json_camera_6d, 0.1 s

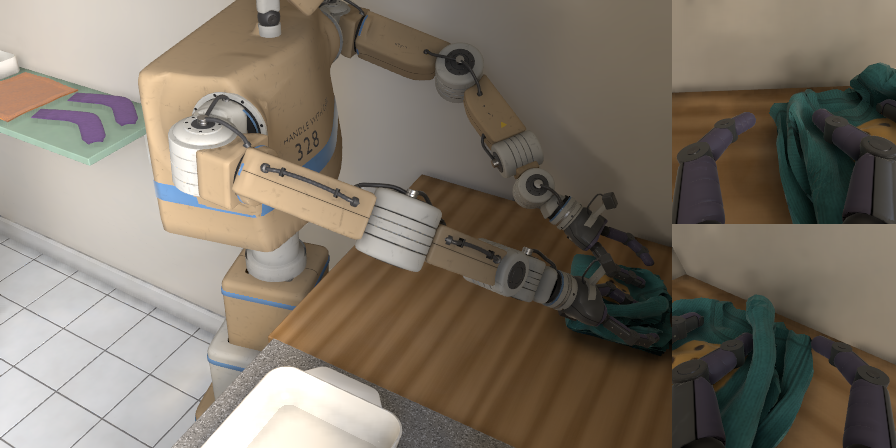R 493 157 1076, 91 33 24, -1 60 -80, 52, tips 0 -35 146, 0 34 147. L 541 81 1183, 77 62 -16, -53 48 -70, 53, tips 0 35 146, 0 -35 146. Base. Camera 1720, 0 -81 -58
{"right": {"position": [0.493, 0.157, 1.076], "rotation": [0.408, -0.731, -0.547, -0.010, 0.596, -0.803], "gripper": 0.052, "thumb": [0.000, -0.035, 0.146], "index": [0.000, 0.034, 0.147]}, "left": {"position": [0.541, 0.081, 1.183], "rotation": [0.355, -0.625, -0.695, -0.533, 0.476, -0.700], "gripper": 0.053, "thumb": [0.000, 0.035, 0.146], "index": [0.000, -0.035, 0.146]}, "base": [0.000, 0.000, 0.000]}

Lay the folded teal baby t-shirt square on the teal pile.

{"right": {"position": [0.493, 0.159, 1.073], "rotation": [0.408, -0.735, -0.541, -0.009, 0.590, -0.808], "gripper": 0.023, "thumb": [0.000, -0.022, 0.144], "index": [0.000, 0.016, 0.143]}, "left": {"position": [0.543, 0.080, 1.185], "rotation": [0.353, -0.629, -0.693, -0.520, 0.484, -0.704], "gripper": 0.053, "thumb": [0.000, 0.035, 0.146], "index": [0.000, -0.035, 0.146]}, "base": [0.000, 0.000, 0.000]}
